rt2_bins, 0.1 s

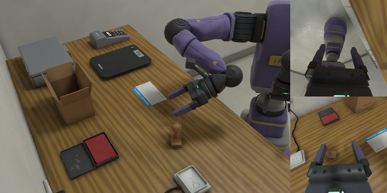R 376 -324 102, 36 -83 -44, -92 -39 0, 68. L 276 -23 48, 0 0 -100, 0 -100 0, 68. Camera 1035 -188 687, -73 -25 -63, -28 96 -6

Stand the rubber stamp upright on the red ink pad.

0 128 128 128 128 128 128 0 128 128 128 128 128 128 0
